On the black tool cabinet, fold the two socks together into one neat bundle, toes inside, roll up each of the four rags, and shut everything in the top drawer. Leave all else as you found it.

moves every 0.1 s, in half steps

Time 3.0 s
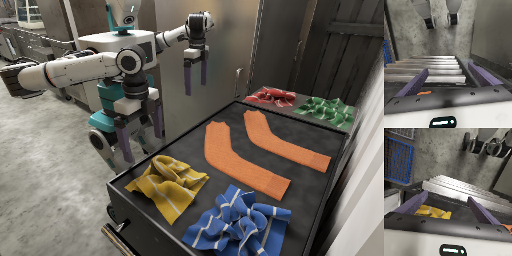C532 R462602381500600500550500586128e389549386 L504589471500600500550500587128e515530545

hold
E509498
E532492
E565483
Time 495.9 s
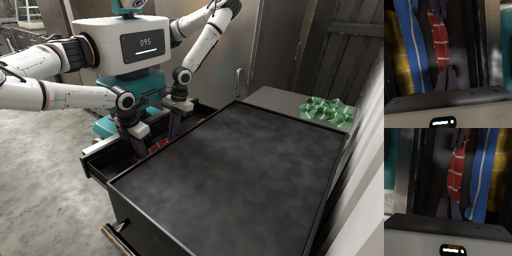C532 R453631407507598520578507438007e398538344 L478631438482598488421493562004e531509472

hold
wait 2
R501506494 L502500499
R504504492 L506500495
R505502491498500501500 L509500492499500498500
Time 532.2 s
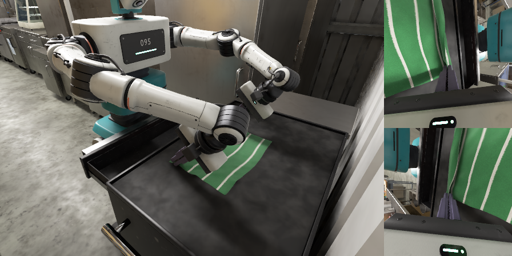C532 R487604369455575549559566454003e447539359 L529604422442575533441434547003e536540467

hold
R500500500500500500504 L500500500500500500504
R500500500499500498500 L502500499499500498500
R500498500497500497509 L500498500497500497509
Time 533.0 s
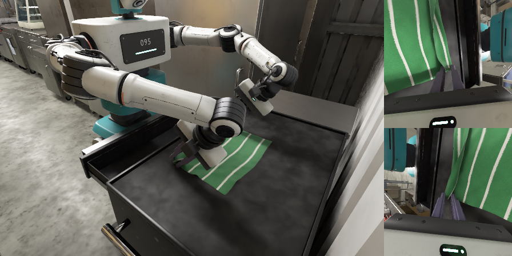C532 R487603369459579546562561451019e444536357 L529603421446579530438439549019e538536470

R506494495494500492500 L508496494491500492500
R509496492491500489500 L511496491490500490500
R516496487489500486500 L516496487490500488500e504474512
R520496484489500486500 L520494484489500486500e502470509
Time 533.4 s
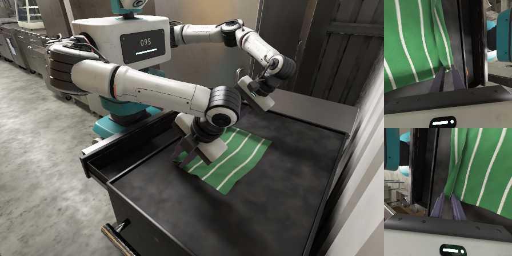C532 R490602367466585540567552447022e440533355 L532602419453585524433448553022e540531473

R520494484487500484500 L520494484486500483500e507470518
R517490486485500481505 L517492486485500481505
R514484489484500480500 L512484490485500481500
R511478491485500478508e459466487 L511476491484500480508
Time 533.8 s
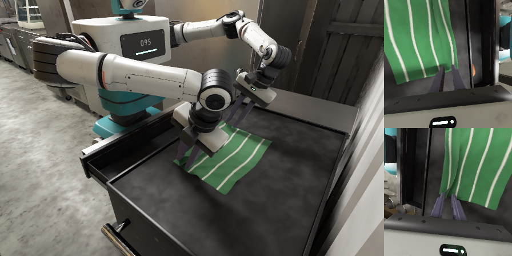C532 R494600364478593530573537442022e435528353 L535600416465593515427463558027e542524479

R505480496485500478500 L505480493482500481500
R501484502488502479500 L497484497481498482500
R499488518491502479500 L484488500480498485500
R496492534492500478505 L469490499480500488505
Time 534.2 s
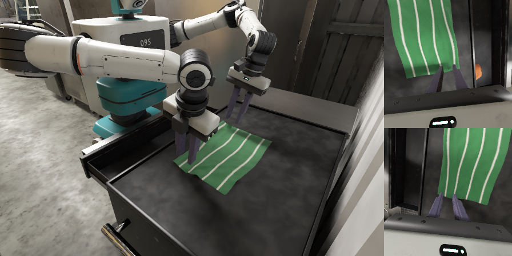C532 R494596365494598521577518439030e424522349 L535596416479598501423483561030e544516489

R492494550494500477500 L450494502478500489500
R487494564494502477500 L437494502480498491500
R487494564495502481500 L438496503484500493500
R489496553497500487500 L450498502488500494500
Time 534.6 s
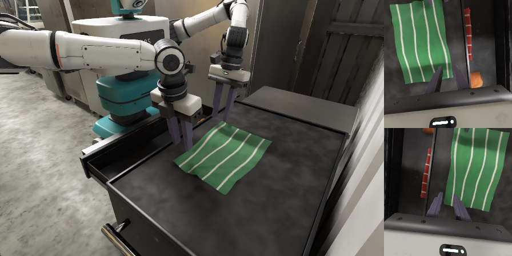C532 R492595377511598516578501438035e413520347 L522595416487598486422498562035e544510497

R494500531499500493500 L471500503493500498500e493482508
L491502502497500500500e497490503
hold
R500502500
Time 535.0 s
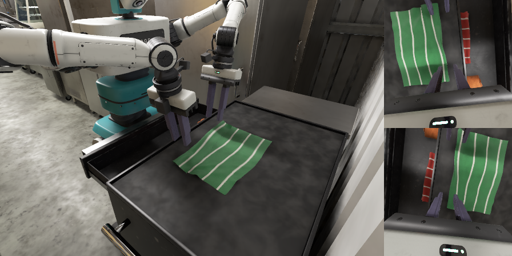C532 R491595381514598515578498438035e411520347 L519595416489598483422502562035e543507498

L500500500
hold
R502502499 L502502499
R505508496 L505508496
R509514492 L506516495
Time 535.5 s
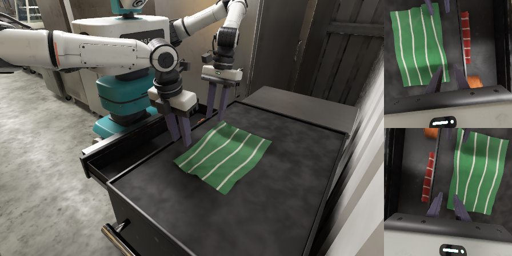C532 R492596381514598515578499438035e412520347 L519596416488598483422502562035e543508497

R511520491 L508522494
R509524492499500498500 L508524494499500498500
R508524494 L506526495
R505524496 L503526497
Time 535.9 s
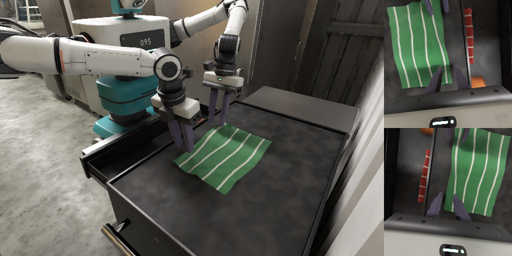C532 R494600379514598515578498438035e413522347 L521601415489598482422502562035e544510496

R502526499e506502501 L502526499
R500524500 L502524499
R500518500 L500520500
R500514500 L500514500
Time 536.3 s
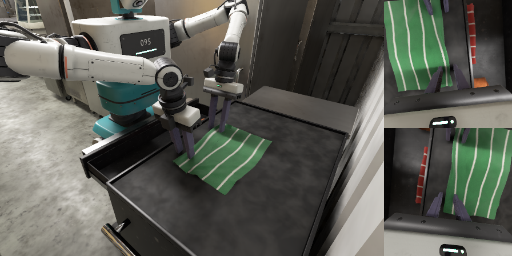C532 R494605379514598515578498438035e414524347 L521606414489598482422502562035e545513494

hold
hold
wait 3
R500502500 L500504500
R502502499500500500493 L502504499501500502492
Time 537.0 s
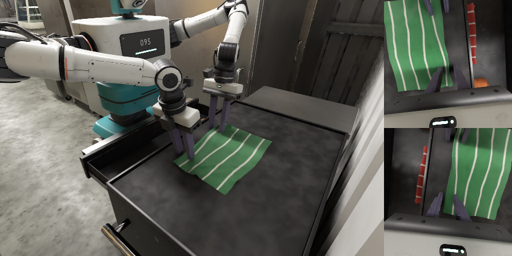C532 R494606379515598515578498438035e414524347 L521606414489598482422503562035e545513494

R505502496 L503504497
R506502495501500502485 L507504497500500500484
R506502495 L509504495
R508502494500500500490 L506504495501500502482
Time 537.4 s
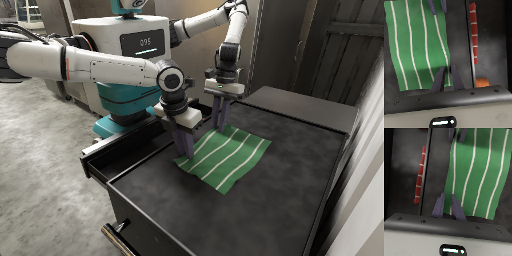C532 R495606378514598515578498438020e415524347 L522606413489598481422503562018e545513494

R508502494 L506506495
R508504494500500500495 L509506495502500499494
R508504494500500500495 L507506497502500499494
R505504493 L506506495
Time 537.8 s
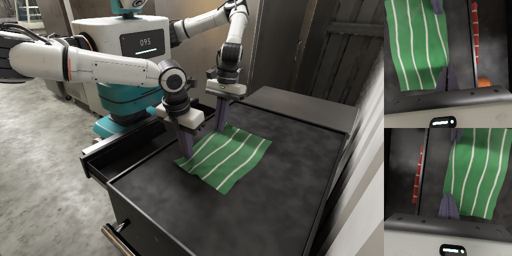C532 R497606377515598515578498438000e416524347 L523606412490598482422503562003e545514493

R503504495
hold
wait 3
R499498498
R497492497500500500510
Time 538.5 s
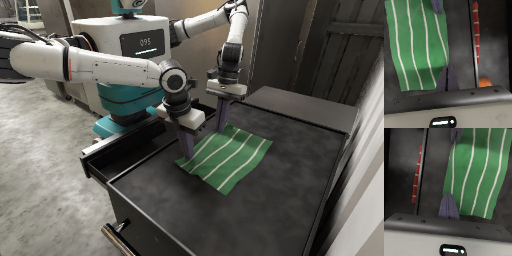C532 R497606377514598515578498438000e416524347 L524606412489598482422503562003e545514493

R496490495497500503500
R493494495494500505521
R492498496491500508500
R489502496488500510518
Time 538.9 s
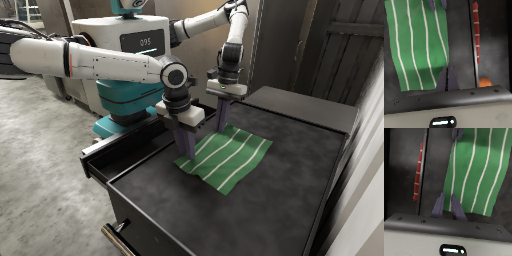C532 R495604376511599511578498438021e417522347 L524606412489598482422503562003e545514493

R488502494485500510500 L501506502
R491502495485500510506
R495506497489500509500
R497508497492502506500
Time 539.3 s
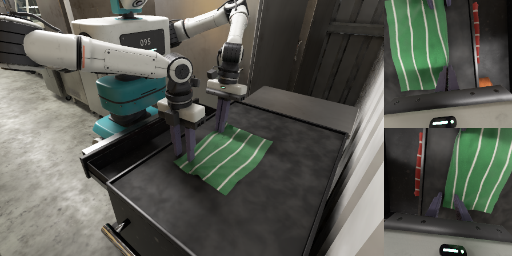C532 R493605375504600500579497438038e422520349 L524606412489598482422503562003e545514493

R499510498495502504500
R500512500
hold
hold
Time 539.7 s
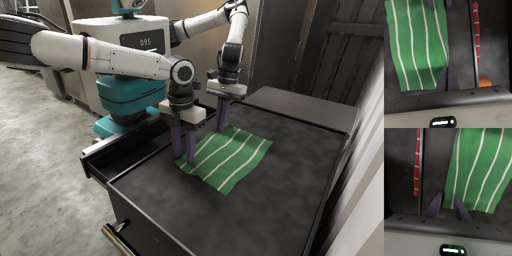C532 R493607375503600498578496438038e424520350 L524606412490598482422503562003e545514493

hold
hold
R500506500
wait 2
R500506500500498500495
R502506499
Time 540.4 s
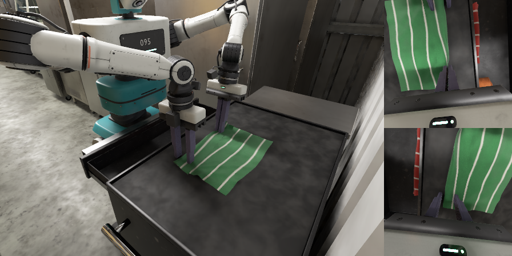C532 R493607375503600497578496438038e424520350 L524606412490598482422503562003e545514493

R503506497501500502489
R506506495
R505508496501500502494
R506508495500500500500
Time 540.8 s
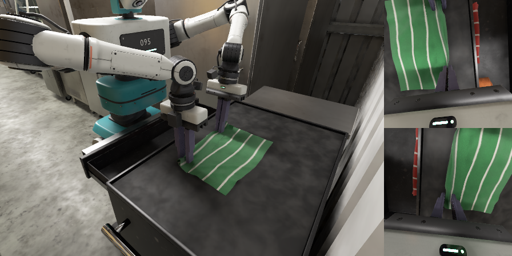C532 R494607374503600497578496438021e424520350 L524606412490598482422503562003e545514493

R505506496500500500494
R506506495
R505506496499500498495
R503508495
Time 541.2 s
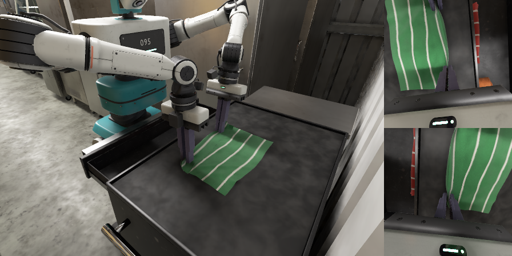C532 R495607373504600496578494438010e425520350 L524606412489598482422503562003e545514493

R503508495500500497495
R505506493500500497495
R503506495499500498500
hold
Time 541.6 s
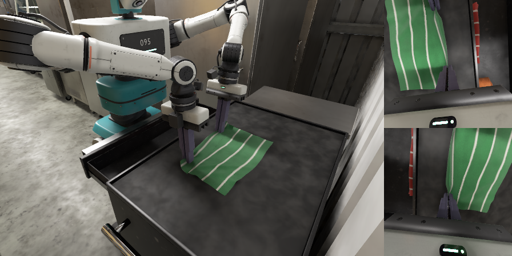C532 R496606372506600496578493438003e424520350 L524606412490598482422503562003e545514493

R503508497
hold
hold
R499506498
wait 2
R489500506504500502500 L492500509501500502500
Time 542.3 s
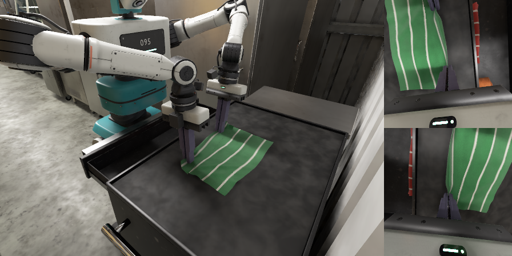C532 R496606372506600495578492438003e424520350 L524606412489598482422503562003e545514493

R478494515509500505500 L481492518505500503500
R466488528515500509500 L467486529508500507495
R456486535516500510500 L456484538509500508500
R458488534516500513500 L456488535512500511500
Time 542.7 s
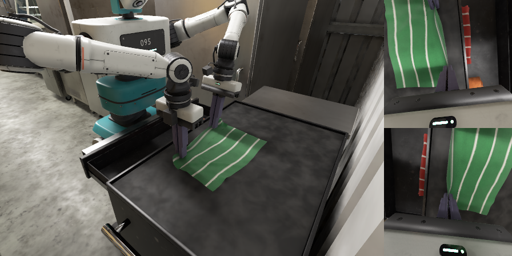C532 R489604378500600505578502438003e420520349 L517604418485598487422497562002e545512495

R467490526515500516500 L466490528515502516500
R483492514518500519500 L481490515516500520500
R495490504519500521500 L495488504518500522500
R500488500520500522500 L500486500519500523500
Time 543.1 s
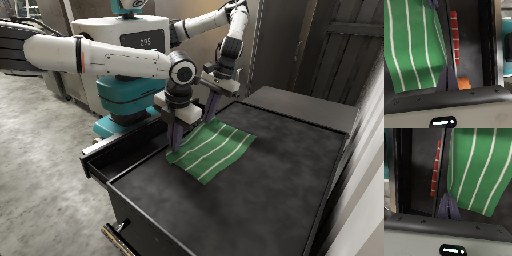C532 R485602381487598518577521439003e423522349 L512601421472596498424479561002e546515493

R500490500519500523500 L500486500519500523500
R500492500518500522500 L502488499518500522500
R502494499519500521500 L503492497518500522500
R503498497518500522500 L506498495518500522500
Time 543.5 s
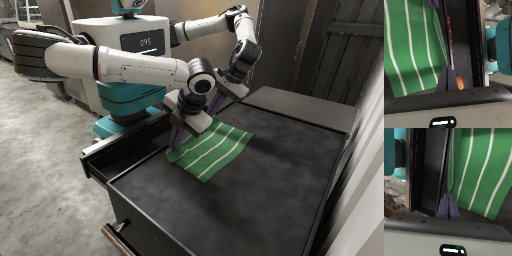C532 R485600381471590532571542444003e431526351 L513598421455589511429457556002e545522487

R506504495518500522500 L511502491518500522500
R511506491518500522500 L519506485519500521500
R514508489516500520500 L525508480518500519500
R517512486511500514500 L530514476511500514500
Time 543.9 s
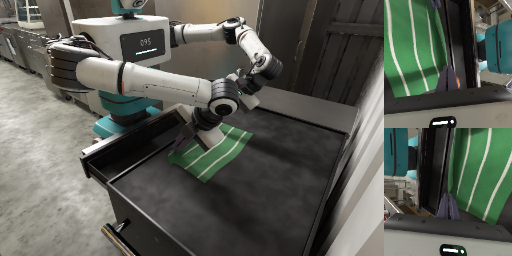C532 R487601379457579543562561451003e443533356 L517599418441578522438439549002e541532475

R519514485 L533518474505500506500
R517514483498500501500 L531518475
R514514486 L527518479
R509510492 L517512489499500496500
